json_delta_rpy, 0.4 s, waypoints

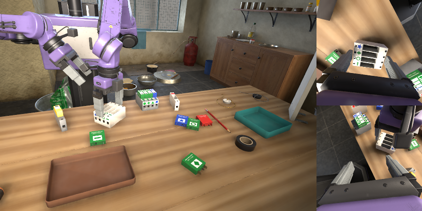R 395 48 134, 8 61 -79, 99 -13 0, 94. L 502 137 55, -4 -2 -100, -76 65 1, 94. Camera 1096 146 382, -85 25 -47, 24 97 7

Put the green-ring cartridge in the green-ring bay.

{"right": {"position": {"x": 0.0, "y": -0.4, "z": -0.1}}, "left": {"position": {"x": 0.6, "y": 3.0, "z": 9.1}, "rotation": {"roll": 0.0, "pitch": -0.2, "yaw": 0.2}}}
